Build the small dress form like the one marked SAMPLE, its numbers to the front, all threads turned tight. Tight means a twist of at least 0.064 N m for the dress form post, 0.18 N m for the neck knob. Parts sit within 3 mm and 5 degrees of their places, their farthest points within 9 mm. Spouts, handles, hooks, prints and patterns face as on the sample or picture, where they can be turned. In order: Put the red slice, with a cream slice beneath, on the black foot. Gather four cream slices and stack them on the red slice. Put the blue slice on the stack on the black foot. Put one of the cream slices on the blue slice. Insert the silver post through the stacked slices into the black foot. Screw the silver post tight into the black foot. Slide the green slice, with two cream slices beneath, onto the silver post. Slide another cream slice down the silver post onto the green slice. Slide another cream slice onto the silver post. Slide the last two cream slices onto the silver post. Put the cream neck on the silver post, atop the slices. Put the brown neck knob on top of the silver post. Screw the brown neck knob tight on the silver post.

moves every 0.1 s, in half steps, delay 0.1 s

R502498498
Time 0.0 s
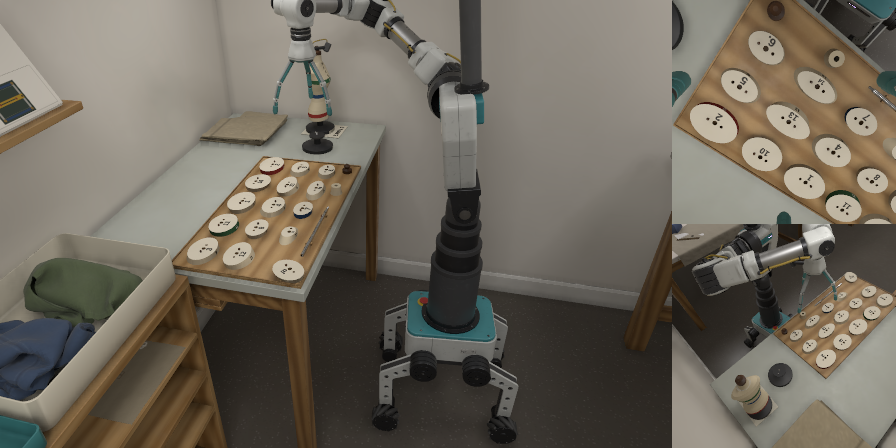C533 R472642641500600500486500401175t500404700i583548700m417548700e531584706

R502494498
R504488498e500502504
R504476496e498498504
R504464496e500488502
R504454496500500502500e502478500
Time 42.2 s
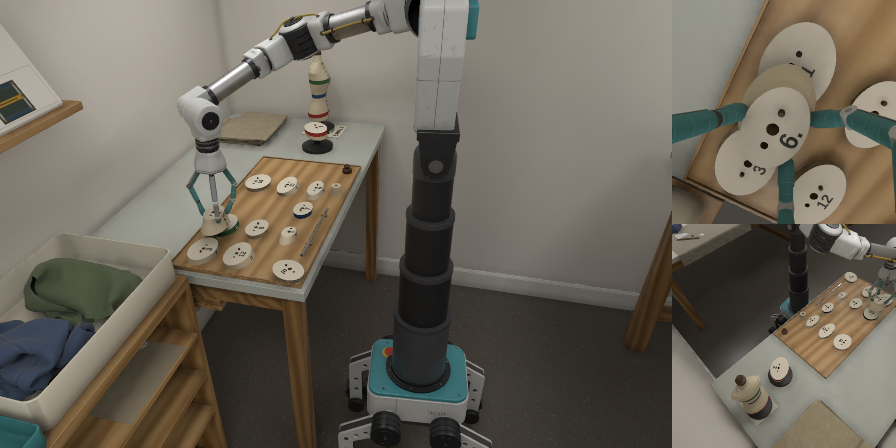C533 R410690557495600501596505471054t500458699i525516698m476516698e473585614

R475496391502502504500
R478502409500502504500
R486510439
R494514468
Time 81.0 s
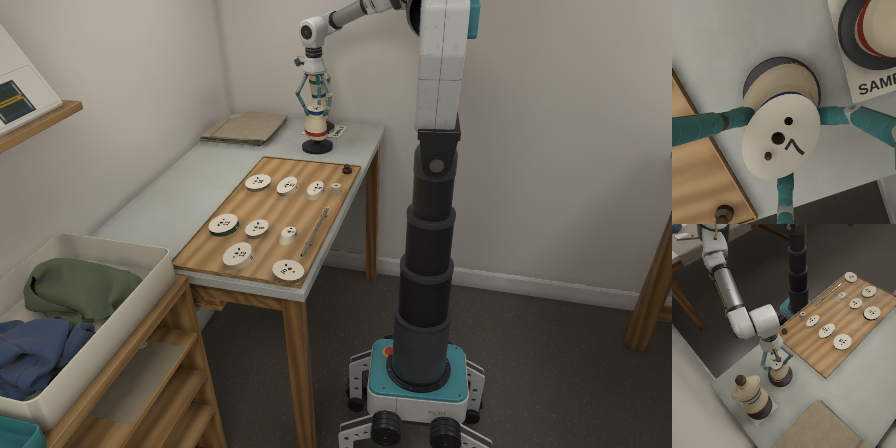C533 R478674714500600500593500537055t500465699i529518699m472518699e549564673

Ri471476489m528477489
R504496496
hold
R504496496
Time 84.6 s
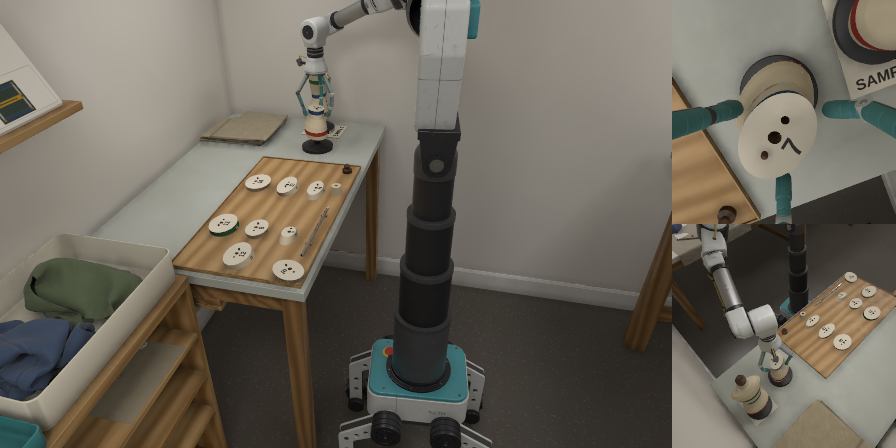C533 R479674715500600500594500534078t500454699i539522699m461522699e550564673

hold
R502472496
R502450496
R504446496
R504458496t500503500i498499501m502499501
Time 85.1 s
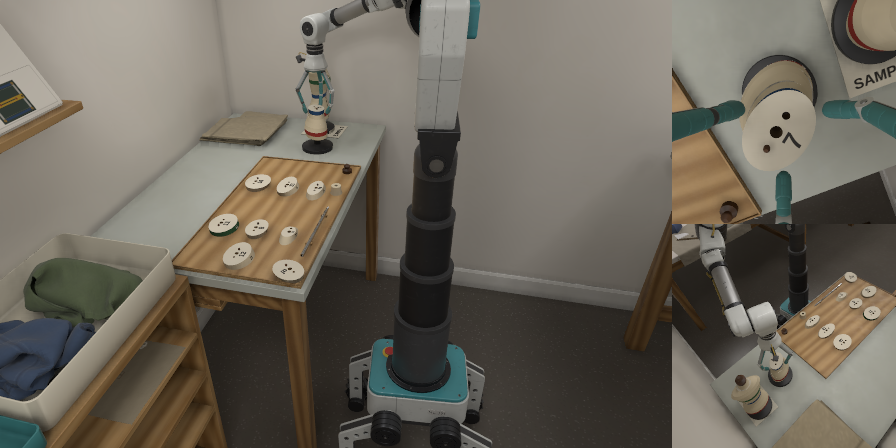C533 R479669715500600500594500534078t500454700i539522699m461522699e552562673

R500476496t500509500i493496501m507496501
R494488494t500504499i495497500m505498500
R494496494t500516497i480488496m520489496
Rt500504500i497499500m503499500
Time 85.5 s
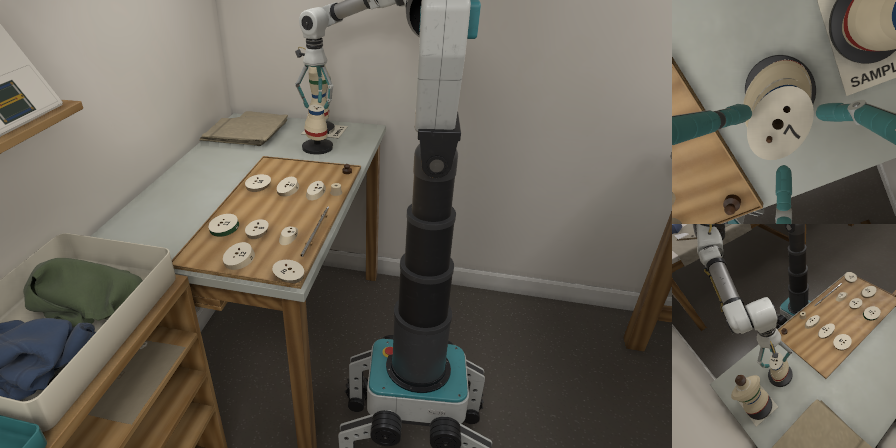C533 R478667714500600500594500534057t500464699i530517699m470518699e552562673

Rt500509499i489494498m510494498
Rt500499502i502502502m498501502
Rt500502500i497498500m503498500
Rt500500501i503502501m497501501
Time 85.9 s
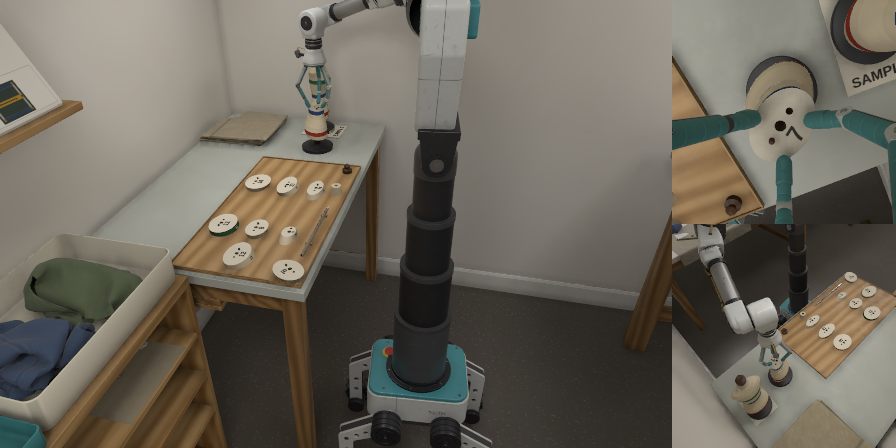C533 R478667714500600500594500534046t500469699i524514699m475514699e552562673

R504504496
R504510496m498501501
R504516496
R502518498
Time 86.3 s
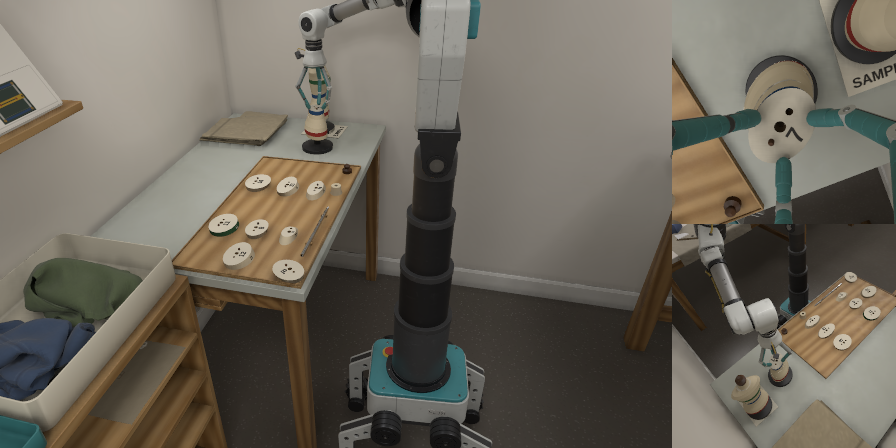C533 R478668714500600500594500534047t500470700i525515699m473515699e551562673

Ri501500501
R502514498
R502514498i501500501
Rt500499500
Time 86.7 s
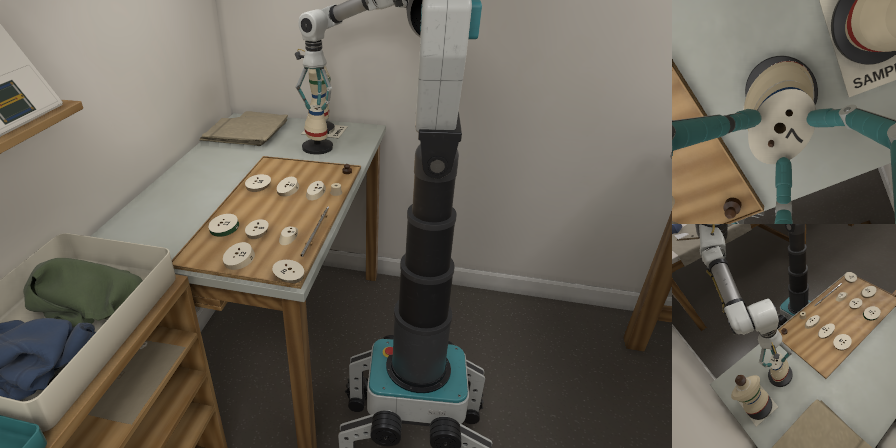C533 R478669714500600500594500534047t500470700i525515699m474515699e550563673

Ri502500502
hold
hold
Rm500501502
hold
Ri503501502
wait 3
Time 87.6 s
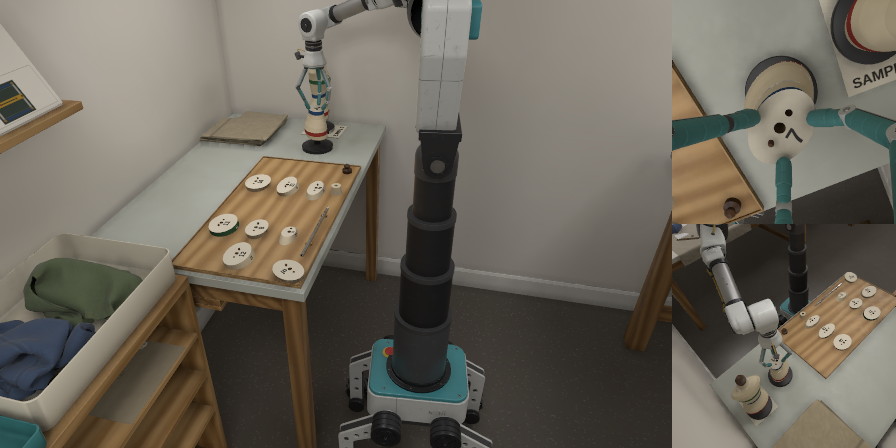C533 R478668714501600500594500533047t500469699i526515699m474515699e550563673

Ri504501502m499502502
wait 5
Ri505501503
hold
Rm498501502
hold
hold
Ri506502502
R502508498m497501501
R504486498
R501464490t500496500i510504501m493503501
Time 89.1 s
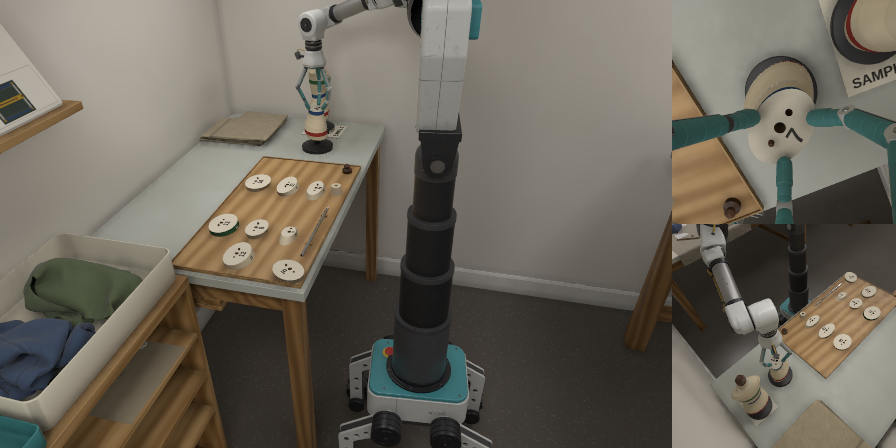C533 R478668714501600500594499534047t500469699i525515700m474515700e550563673

R496446470500502502500t500491500i515507500m488506500
R488442441500506502500t500486500i512507499m489507499
R477456401500512502500t500488500i507505499m491505499
R470476374500514500500i502502499
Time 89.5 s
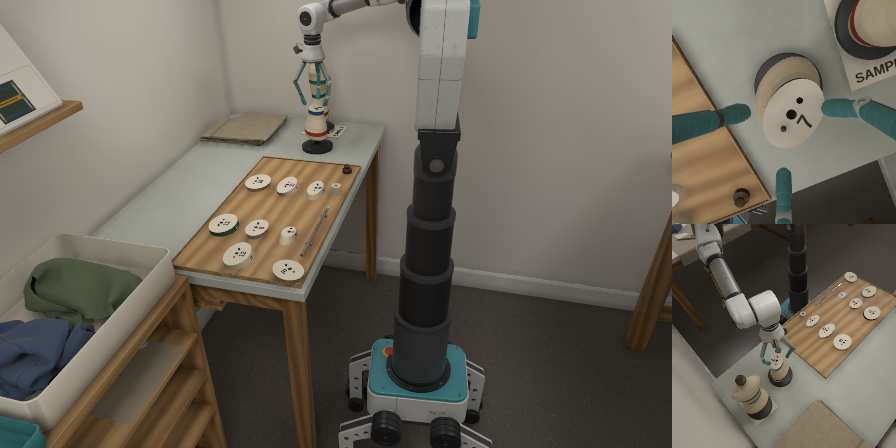C533 R476661707500600500595500531079t500455700i542523700m461523700e555560673

R463492358500516500500i499501499
R462502354500516500500
R464510354500518500500e472500500
R464518354498518500500e462500501
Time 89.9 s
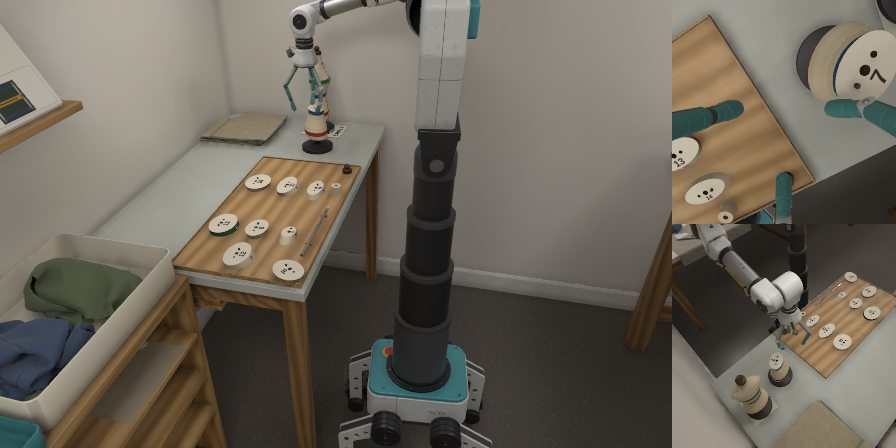C533 R470661685500600501598500522082t500453699i541524699m459523700e555560673

R462524354498518500500
R462530356498516500500
R465534358500516500500
R467538358500516500500
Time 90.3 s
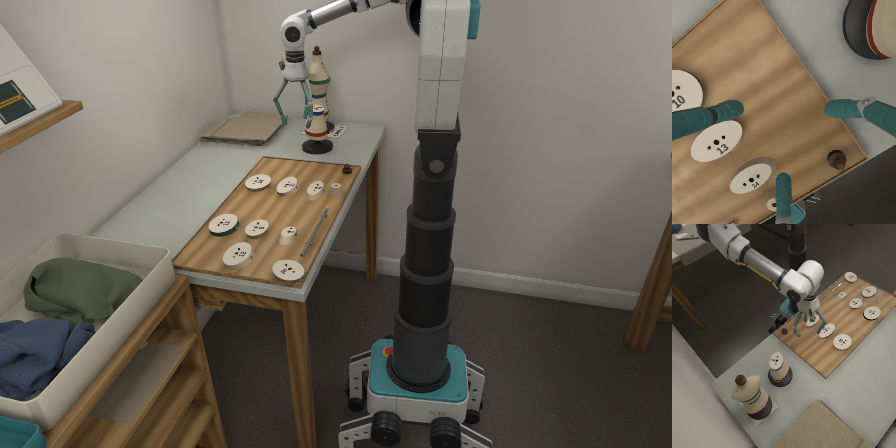C533 R463666661500600501599500513082t500453699i541524699m459523700e546561672

R465538358498518500500
R465538358498518500500
R465538358498516500500
R465538358500516500500e406522470
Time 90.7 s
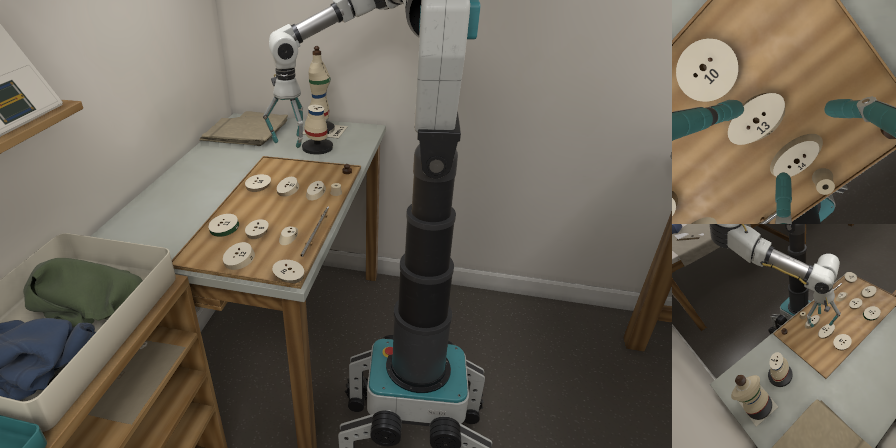C533 R457672639500600500600500503082t500453699i541524699m459523700e533564670

R465538358500516500500e399522463
R465538358500516500500
R465538358500516500500
R465538358500516500500
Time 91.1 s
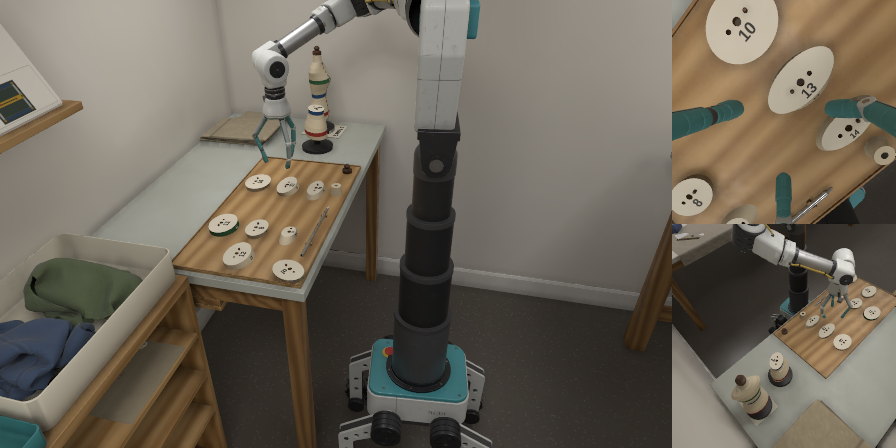C533 R451679616500600500600500494082t500453699i541524699m459523700e515568663

R465538358500518502500
R465538358500518502500
R465538358498518502500e409538424
R465538360498516500500
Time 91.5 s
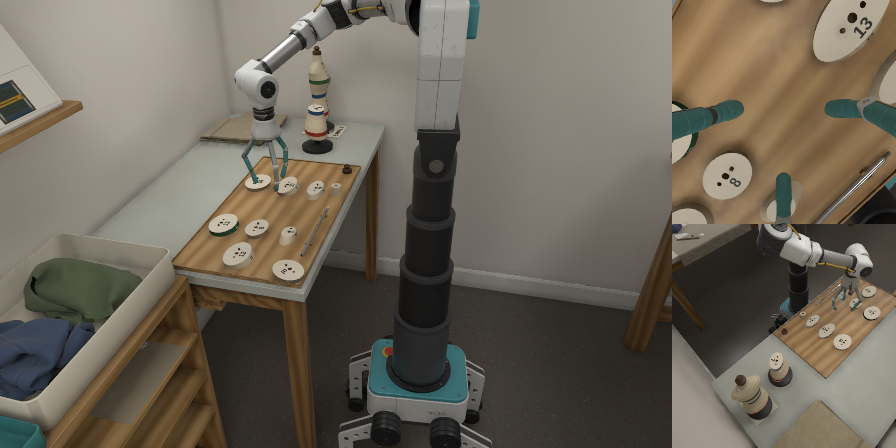C533 R445686593500600500599500484082t500453699i541524699m459523700e499575651

R465538360500516500500
R467540368500514500500
R475542391500512502500
R483540421500510502500
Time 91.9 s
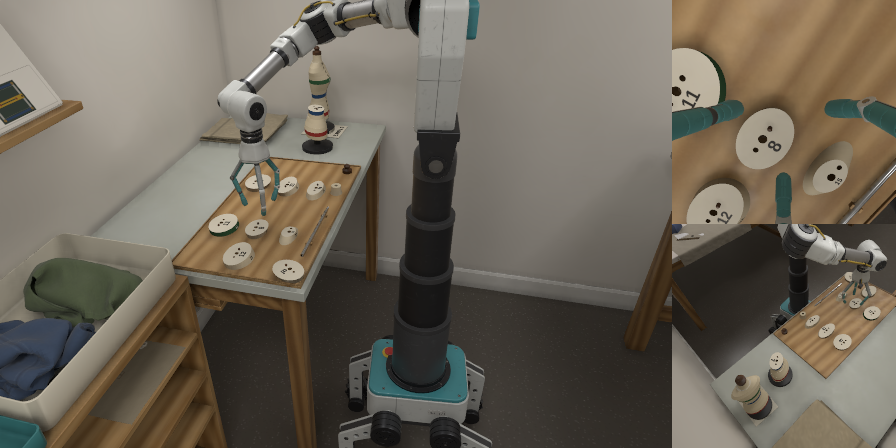C533 R439693572501600500597499476082t500453699i541524699m459523700e486581636

R493528456
hold
hold
hold
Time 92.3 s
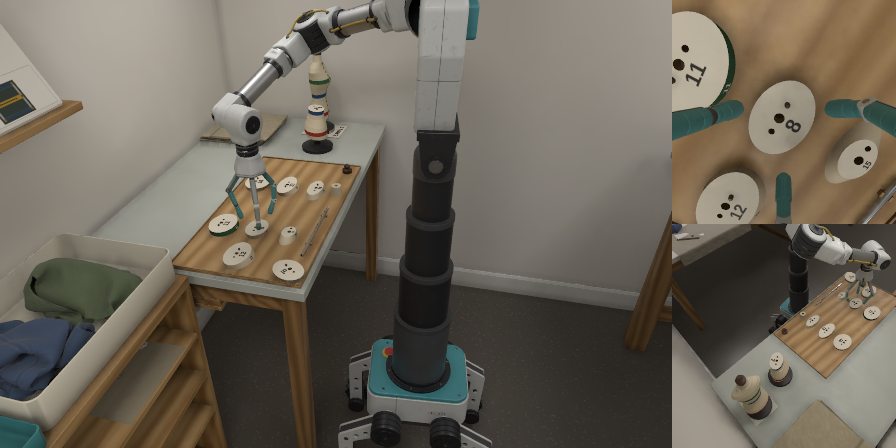C533 R438697567500600500596500473082t500453699i541524699m459523700e483584632

hold
hold
hold
R500500498
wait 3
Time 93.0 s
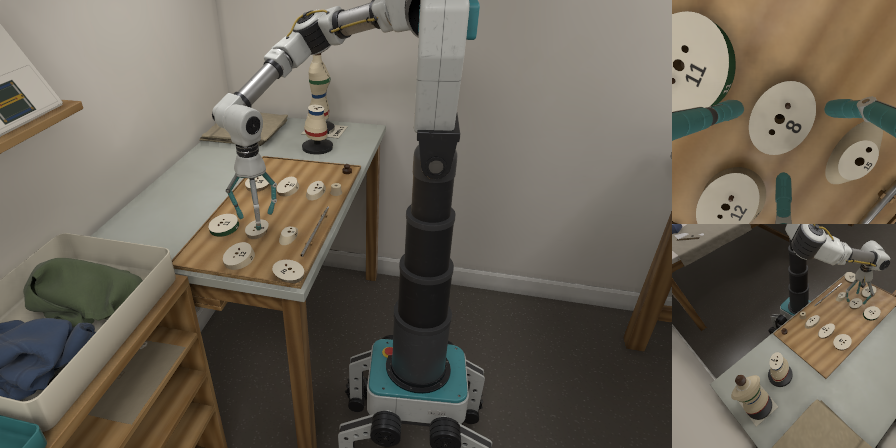C533 R438697567500600500596500473082t500453699i541524699m459523700e483584632

R504516500
R504534500
R504546500500498500500
R502544498
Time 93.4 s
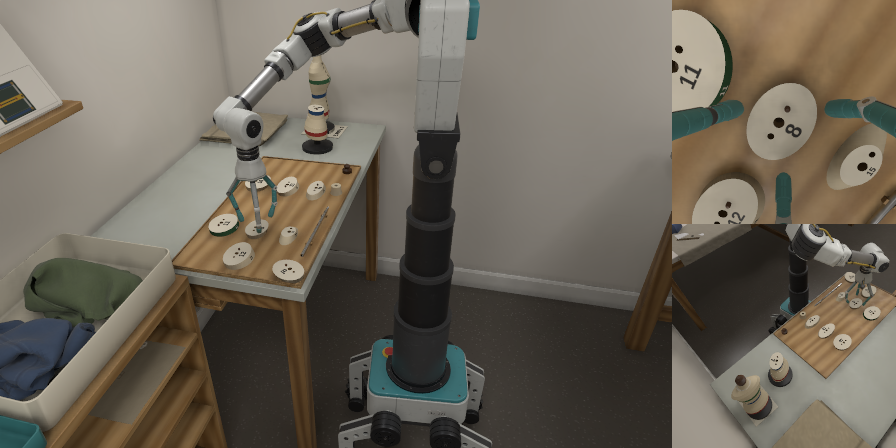C533 R438701567500600500596500473082t500453699i541524699m459523700e484587631

R502530498
hold
hold
Rt500503500i498498500m503499500
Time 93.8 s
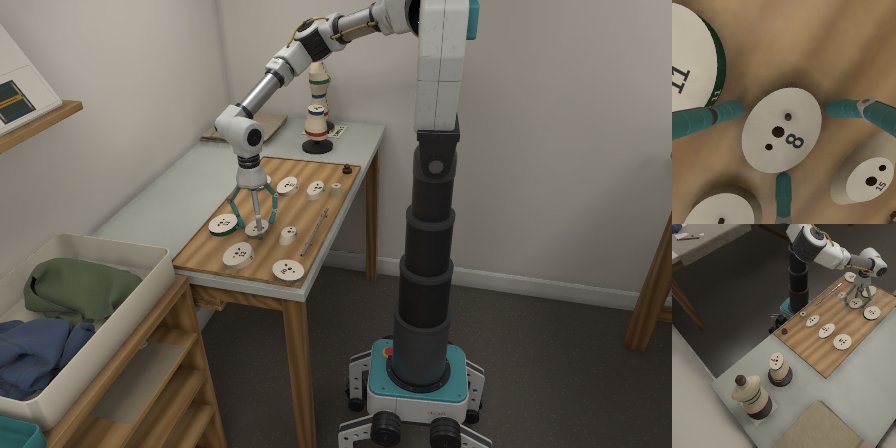C533 R438705567500600500597500474082t500453699i541524699m459523700e484589629

Rt500508500i493496500m507496500
Rt500512500i490494500m511494500
Rt500512500i490494500m511494500
Rt500501500i498498500m502499500
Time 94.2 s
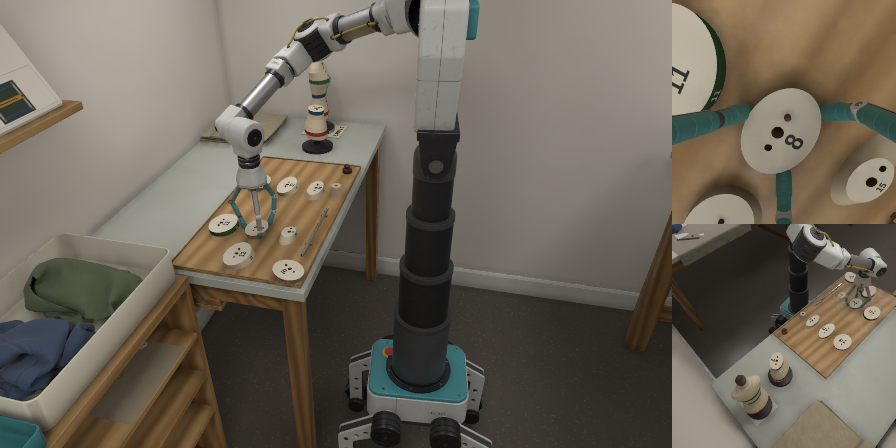C533 R438705567500600500597500474067t500461700i535521700m465521700e484589629

R502498498t500505498i492495498m507495498
Rt500509498i487492497m513491497
Rt500511498i487492497
Rt500511498
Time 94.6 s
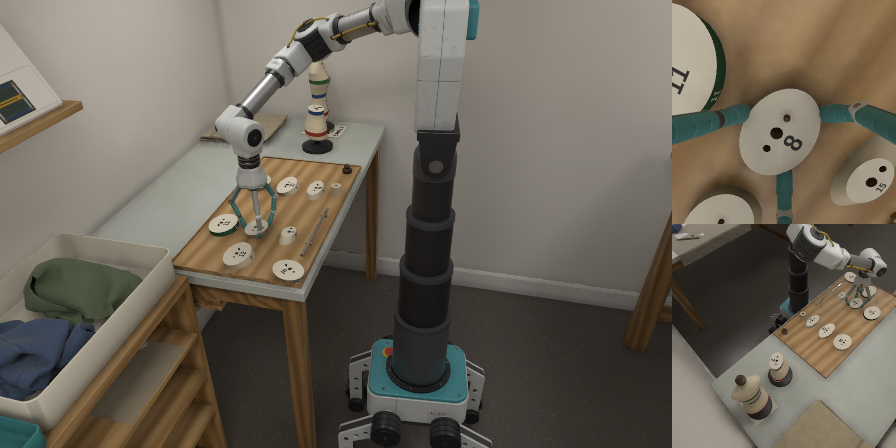C533 R438705567500600500597500474064t500460699i532520699m467520699e484589629

Ri491492498m510492498
Ri491491498m510491497
hold
hold
R502482498m508491498
